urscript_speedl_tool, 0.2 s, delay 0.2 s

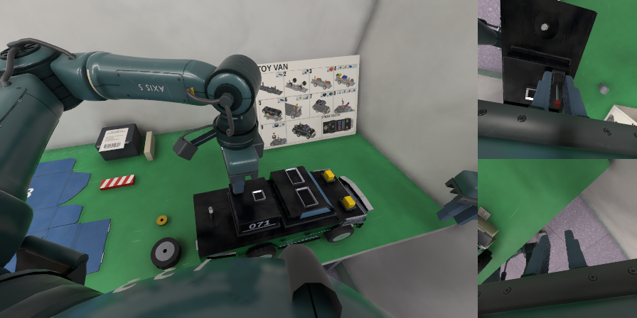R 475 395 206, 1 100 1, 96 -1 -27, 23. L -4 321 245, 0 100 0, -24 0 97, 19. Base. Head 16 46. Camera 509, 0 72 70, 100 0 0

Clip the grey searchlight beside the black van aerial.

speedl(in_tool([0.000, 0.000, 0.000, 0.00, 0.00, 0.00]), a=5) # right
rq_move(201) # right
speedl(in_tool([0.000, -0.001, -0.030, 0.00, 0.00, 0.00]), a=5) # left
rq_move(207) # left
set_base([0.000, 0.000, 0.00])
set_head([0.00, 0.00])
